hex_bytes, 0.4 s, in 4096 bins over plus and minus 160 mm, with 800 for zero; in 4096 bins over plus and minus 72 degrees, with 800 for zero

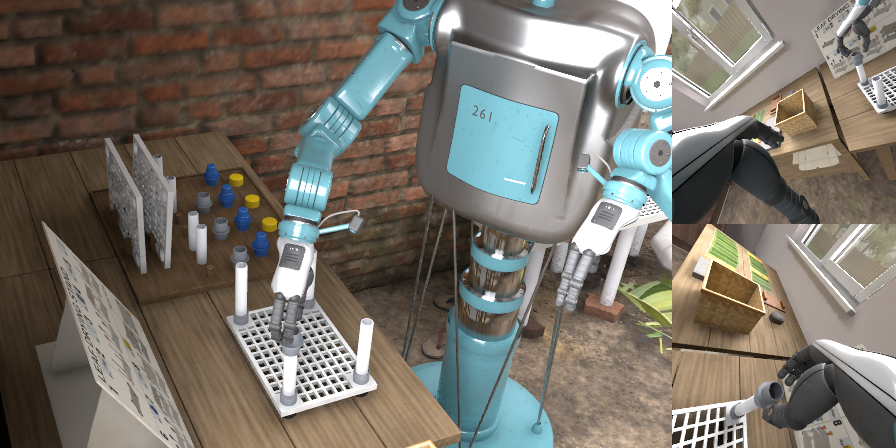R -10 845 1042, 1 100 0, -27 0 -96, 43, tips 15 19 125, 21 77 125, 4 76 125. L 430 727 1037, 0 100 0, 58 0 81, 96, tips 15 12 123, 21 -106 124, 4 -106 125. Base. Camera 1037, 4 53 85, 100 -7 0

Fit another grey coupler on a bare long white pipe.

58E49E6B57F77FD8F1831800800800800800800800800800800800800800800800000800800800800800800800800800800800800
